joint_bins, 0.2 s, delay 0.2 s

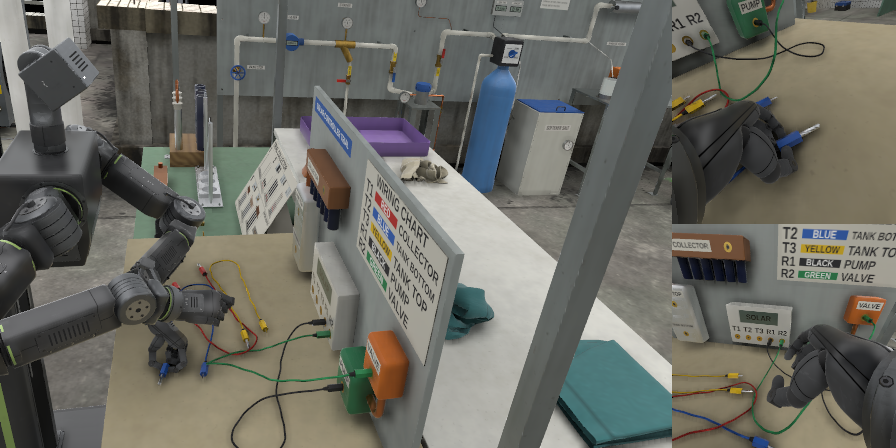R joints 113 121 -115 142 -99 34 -137, 372 -309 190, 29 60 -74, 96 -20 21, 15, tips 14 20 91, 14 59 91, 6 36 62, -8 34 55, -18 33 50. L joints 58 -11 -102 100 -158 73 -67, 271 -267 -2, -23 -41 -88, -95 30 11, 3, tips 14 -27 89, 16 -49 90, 5 -37 60, -8 -34 54, -18 -33 49. Torso joints 673. Base. Camera 317 -1246 879, 26 85 -46, 96 -25 10

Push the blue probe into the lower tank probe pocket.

128 128 128 128 128 128 128 47 128 128 128 128 128 128 128 128 128 128 128 128 128 128 128 127 133 138 137 132 137 126 0 127 131 130 127 125 130 128 128 127 128 128 127 128 128 128 128 128 128 128
